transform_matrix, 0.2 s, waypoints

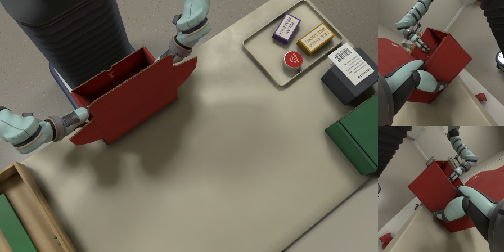R 468 -143 27, 9 22 -97, -3 98 22, 22, tips 13 33 103, 18 68 106, 4 68 105. L 469 107 19, 9 -8 -99, 1 100 -8, 4, tips 12 -38 103, 17 -54 104, 4 -55 105. Base. Camera 863 -96 966, -23 17 -96, 59 81 1
right matrix: -0.996 -0.026 0.088 0.468 -0.006 0.975 0.221 -0.143 -0.092 0.220 -0.971 0.027; gripper: 0.022; thumb: 0.013 0.033 0.103; index: 0.018 0.068 0.106; middle: 0.004 0.068 0.105
left matrix: -0.996 0.005 0.086 0.469 -0.002 0.997 -0.082 0.107 -0.086 -0.082 -0.993 0.019; gripper: 0.004; thumb: 0.012 -0.038 0.103; index: 0.017 -0.054 0.104; middle: 0.004 -0.055 0.105
base: 0.000 0.000 0.000

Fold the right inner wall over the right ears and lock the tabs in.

right matrix: -0.996 -0.030 0.088 0.469 -0.007 0.967 0.254 -0.141 -0.093 0.253 -0.963 0.030; gripper: 0.007; thumb: 0.016 0.056 0.092; index: 0.018 0.055 0.104; middle: 0.004 0.063 0.104
left matrix: -0.996 0.005 0.089 0.469 -0.002 0.997 -0.074 0.107 -0.089 -0.073 -0.993 0.015; gripper: 0.000; thumb: 0.015 -0.061 0.091; index: 0.017 -0.040 0.099; middle: 0.004 -0.047 0.102
